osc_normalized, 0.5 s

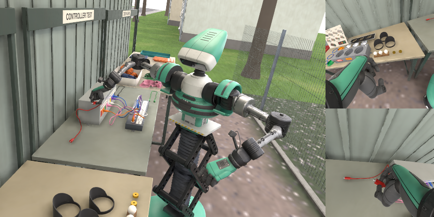R 381 -472 1032, 21 7 -98, 14 -99 -4, 2, tips 18 35 106, 18 58 107, 7 45 62, -11 43 56, -22 42 51. L 487 406 1040, -16 -25 -95, -86 51 1, 12, tips 17 -28 106, 17 -66 108, 7 -44 74, -9 -40 66, -21 -39 60. Base. Camera 1292 762 1646, -74 -57 -36, -65 75 13

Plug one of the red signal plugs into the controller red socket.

[-0.658, -0.015, -0.193, 0.058, 0.040, -0.828, 1.00, 0.000, 0.000, 0.000, 0.000, 0.000, 0.000, 0.000, 0.000, 0.000, 0.000, 0.000, 0.000, 0.000, 0.000, 0.000, 0.000, 0.000, 0.000, 0.000, 0.000, 0.000, 0.75, 0.000, 0.000, 0.000, 0.000, 0.000, 0.000, 0.000, 0.000, 0.000, 0.000, 0.000, 0.000, 0.000, 0.000, 0.000, 0.000, 0.000, 0.000]
